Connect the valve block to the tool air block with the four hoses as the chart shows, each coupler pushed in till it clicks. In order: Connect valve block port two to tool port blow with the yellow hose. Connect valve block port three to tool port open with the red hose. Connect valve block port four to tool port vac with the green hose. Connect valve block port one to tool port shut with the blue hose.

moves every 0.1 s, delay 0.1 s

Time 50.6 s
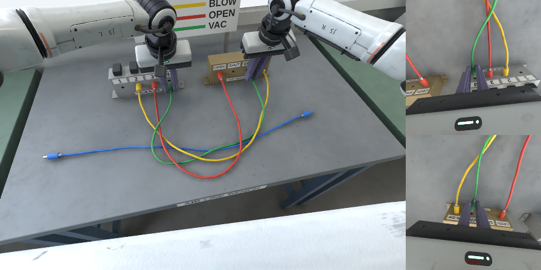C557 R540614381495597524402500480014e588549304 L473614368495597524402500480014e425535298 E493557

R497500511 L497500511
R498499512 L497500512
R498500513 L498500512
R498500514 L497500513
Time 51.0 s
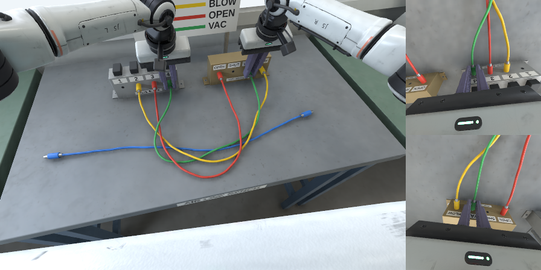C557 R539614385495597523402500479014e583549307 L472614371495597523402500480014e429536299 E493557

R498500512 L497500513
R499500509 L498500509
R500500504 L500500504
R501500499 L500500499
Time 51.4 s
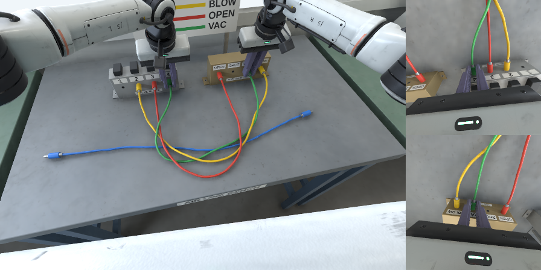C557 R538614386495597523402500479014e581549308 L472614373495597523402500480014e431537299 E493557

R501500498 L501500498
L500499498
L500499498
hold
R501499499500501500521 L500499498500500500521
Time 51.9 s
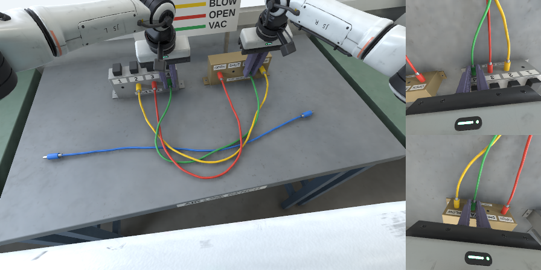C557 R539614385495597525402500479014e584549306 L472614372495597525402500480014e428536298 E493557

hold
hold
hold
hold
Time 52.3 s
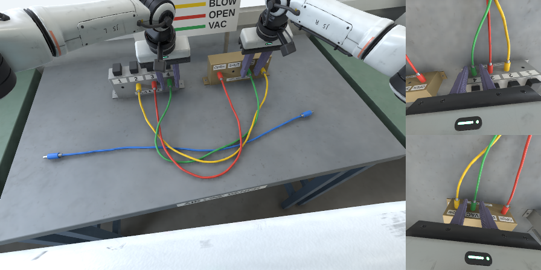C557 R539614385495597525402500480035e584549306 L472614372495597525402500480035e428536298 E493557

L500501500
R500499500 L500499499
R501491497500501500500 L498491497499498500500
R504483495500504500500 L494483494500495500500
